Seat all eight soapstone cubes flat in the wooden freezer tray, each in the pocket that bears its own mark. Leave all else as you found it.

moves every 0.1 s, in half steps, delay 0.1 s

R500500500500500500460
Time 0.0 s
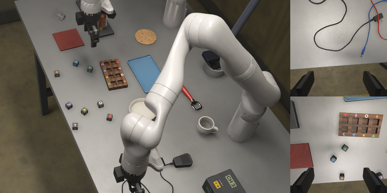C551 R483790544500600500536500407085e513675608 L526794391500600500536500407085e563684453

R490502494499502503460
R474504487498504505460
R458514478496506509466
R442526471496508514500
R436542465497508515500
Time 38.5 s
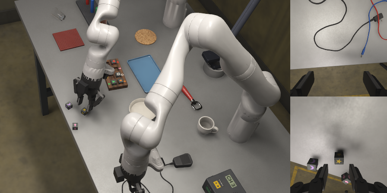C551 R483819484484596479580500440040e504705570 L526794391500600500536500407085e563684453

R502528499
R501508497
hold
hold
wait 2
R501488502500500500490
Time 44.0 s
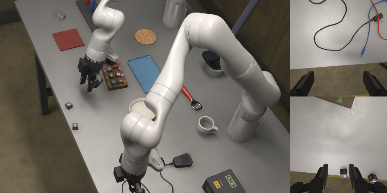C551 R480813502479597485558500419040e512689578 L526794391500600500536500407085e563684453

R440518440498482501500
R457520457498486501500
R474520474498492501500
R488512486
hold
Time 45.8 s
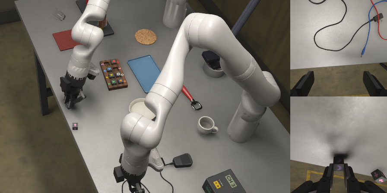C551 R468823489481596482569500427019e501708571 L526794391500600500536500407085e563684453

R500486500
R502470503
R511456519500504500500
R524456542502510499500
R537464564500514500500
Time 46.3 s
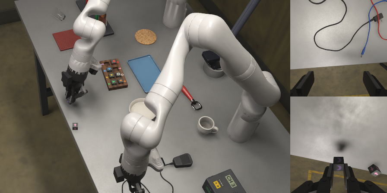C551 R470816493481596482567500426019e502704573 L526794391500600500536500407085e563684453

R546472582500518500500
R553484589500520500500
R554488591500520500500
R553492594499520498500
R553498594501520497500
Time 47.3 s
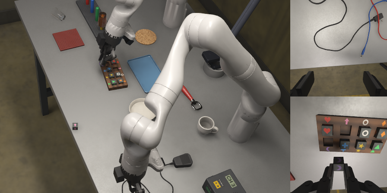C551 R497813540475596489536499407019e528671591 L526794391500600500536500407085e563684453

R519518533502506499500
R509510516
R503504505500502500500
hold
hold
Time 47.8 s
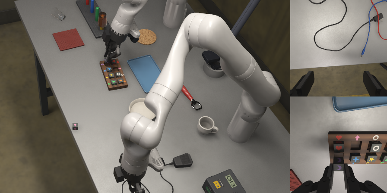C551 R501815546475596490532499405019e533669590 L526794391500600500536500407085e563684453

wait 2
R500502500
R499508498
R499510498
R500510500
R500510500
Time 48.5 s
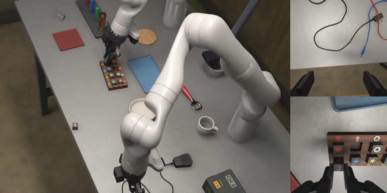C551 R501817546475596490532499405019e532670588 L526794391500600500536500407085e563684453

R500512500
R500510500
R500510500
R500510500
R500508500
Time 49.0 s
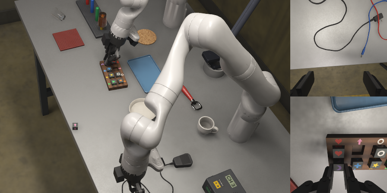C551 R501820546475596491532499405019e532672585 L526794391500600500536500407085e563684453

R500504500
R500504500
R500504500500500500510
hold
hold
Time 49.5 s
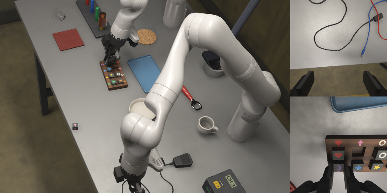C551 R501821546475596490532499405019e532672584 L526794391500600500536500407085e563684453

hold
hold
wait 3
R500482500
R500466496
R491466473500502500500
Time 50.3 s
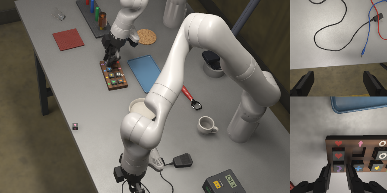C551 R501820546475596490532499405029e532672585 L526794391500600500536500407085e563684453

R485476449502504499511
R477484428502506499500
R472490415500508500500
R474494405500508500500
R472496406500508500500
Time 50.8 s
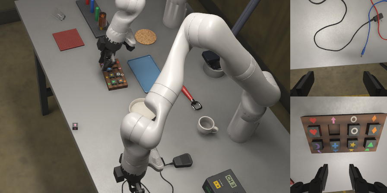C551 R496813531474596492528499404040e528674584 L526794391500600500536500407085e563684453

R472498406500508500500
R472498406500510500500
R472500406500508500500
R473504407501508502500
R471506408501508502500
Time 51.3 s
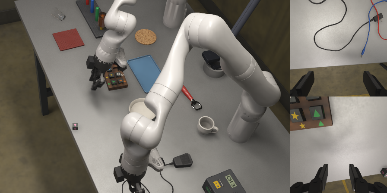C551 R488813504475597494520499402040e522687570 L526794391500600500536500407085e563684453

R473506407500508500500
R471506413498508501500
R476508417498506501500
R476510426499506503500
R478512437501506502500
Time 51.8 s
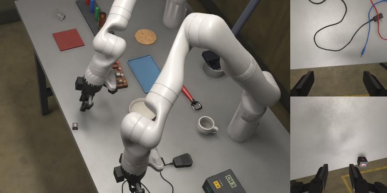C551 R480815478475597497512500401040e520711550 L526794391500600500536500407085e563684453

R483512441500504500500
R486514455498504501500
R489514469
R494510485
hold
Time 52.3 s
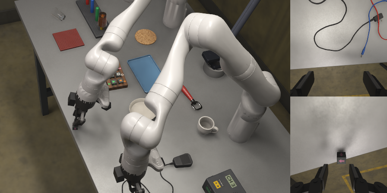C551 R477818467474597498508500400040e522726541 L526794391500600500536500407085e563684453

hold
hold
hold
hold
R499498498
R499498498
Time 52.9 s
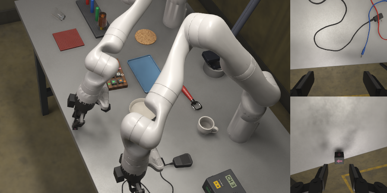C551 R476818466474596498508500400040e522726541 L526794391500600500536500407085e563684453

hold
hold
R500518500
R500532500500498500474
R501530502
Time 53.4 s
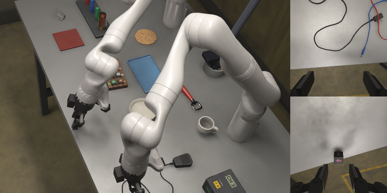C551 R476820466474597497508500400040e522728541 L526794391500600500536500407085e563684453

R498510501
hold
hold
hold
hold
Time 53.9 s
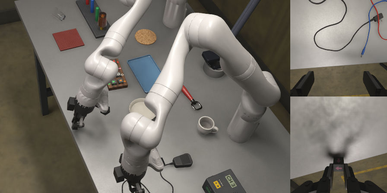C551 R476823466474597497509500400019e521728541 L526794391500600500536500407085e563684453

R501500497500500500490
hold
hold
hold
hold
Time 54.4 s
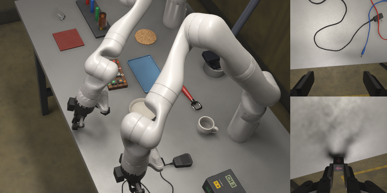C551 R476823466474596497509500400019e522729540 L526794391500600500536500407085e563684453

hold
R501500502
hold
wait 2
R500486500
R502472503
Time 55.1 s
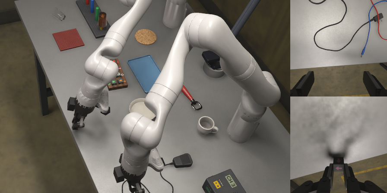C551 R477822466474597498509500400019e521728541 L526794391500600500536500407085e563684453

R510458517
R518462540500496500500
R523470553500494500500
R527476560502494499500
R530482566502494499500
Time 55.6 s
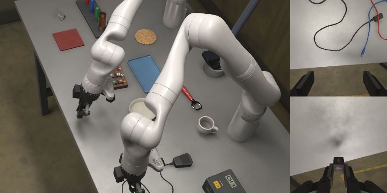C551 R481814475473596496512499401019e521712548 L526794391500600500536500407085e563684453

R534488573499494498500
R536490580499494498500
R541492585502492499500
R542492586502492499500
R540496587502492499500
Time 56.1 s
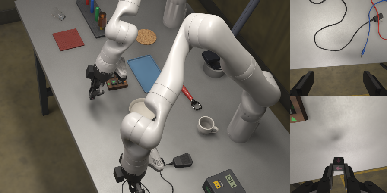C551 R491811496474596494519499402019e524692563 L526794391500600500536500407085e563684453

R539500588502492499500
R543502588499492498500
R540502587500494500500
R540506587502492499500
R539510586502492499500
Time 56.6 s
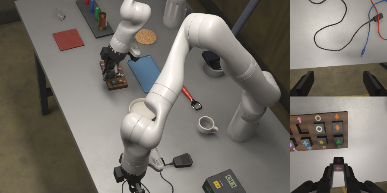C551 R502811520474596492526499403019e530677578 L526794391500600500536500407085e563684453

R535512581500494500500
R532514569500494500500
R525516548e523486508
R514514529502498499500e515496498
R505508513502498499500
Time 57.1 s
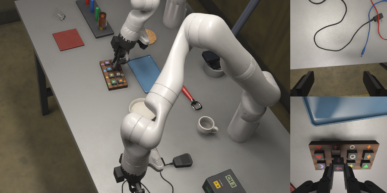C551 R511815539475596491531500405019e538670584 L526794391500600500536500407085e563684453

R500502504
hold
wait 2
R500506500
R500510500
R500512500
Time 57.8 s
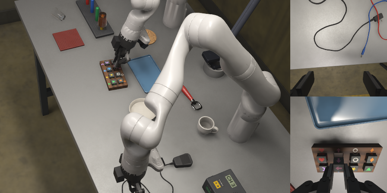C551 R511816540475596492532500405019e537670583 L526794391500600500536500407085e563684453

R501510497
R500510500
R500510500
R501510502
R500510500
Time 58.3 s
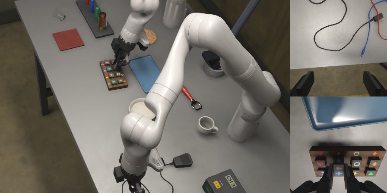C551 R511819540475596492532500405019e537671581 L526794391500600500536500407085e563684453

R500508500
R500506500
R500504500
R500504500500500500510
hold
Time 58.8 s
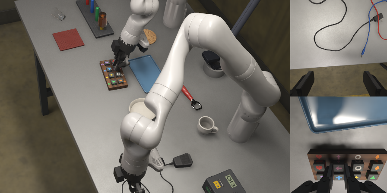C551 R511821540475596492532500405019e538673579 L526794391500600500536500407085e563684453

hold
hold
hold
hold
R500482500
R498464501
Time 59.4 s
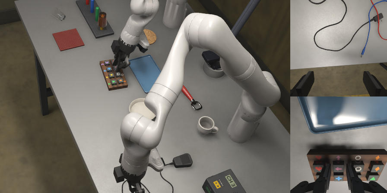C551 R511821540475596492532500405029e538673578 L526794391500600500536500407085e563684453

R496448505
R493440516500500500540
R481432531500500500540
R471434551502500499540
R461446566502500499539
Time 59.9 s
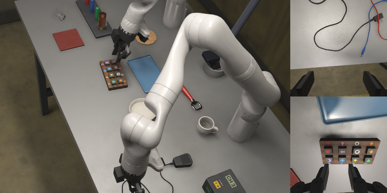C551 R509807543474596491532500405047e539665594 L526794391500600500536500407085e563684453

R456460573
R457474575
R462482567
R472492553
R479498535
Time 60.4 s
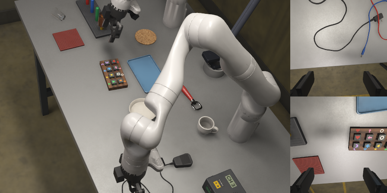C551 R498797562475596492532500405085e542660614 L526794391500600500536500407085e563684453

R489500518
hold
hold
hold
hold
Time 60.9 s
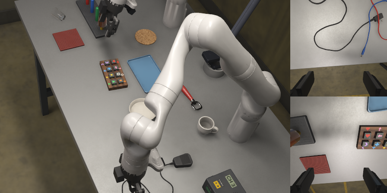C551 R495796567475596492532500405085e542659617 L526794391500600500536500407085e563684453

hold
hold
hold
hold
hold
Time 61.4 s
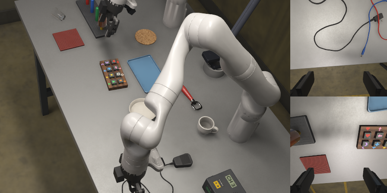C551 R495796567475596492532500405085e542659617 L526794391500600500536500407085e563684453

done
